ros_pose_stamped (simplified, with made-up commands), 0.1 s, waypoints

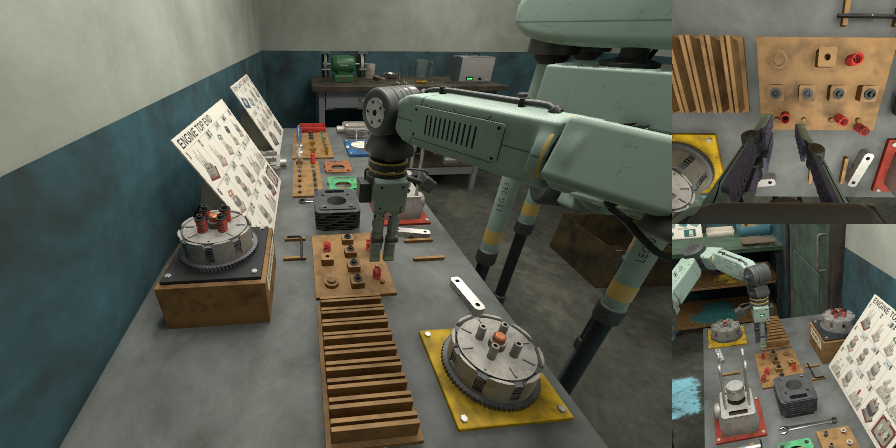R 507 -199 88, 0 0 -100, -59 -81 0, 28. Base. Camera 903 116 431, -58 -64 -51, -75 67 1
pose: {position: {x: 0.5065, y: -0.1993, z: 0.0876}, orientation: {x: -0.951, y: 0.308, z: -0.003, w: 0.000}}
gripper: {position: 0.0282}
base: {forward: 0.0000, left: 0.0000, turn_left: 0.000}

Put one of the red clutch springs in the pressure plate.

pose: {position: {x: 0.5053, y: -0.2008, z: 0.0502}, orientation: {x: -0.951, y: 0.308, z: -0.001, w: -0.002}}
base: {forward: 0.0001, left: 0.0002, turn_left: 0.000}
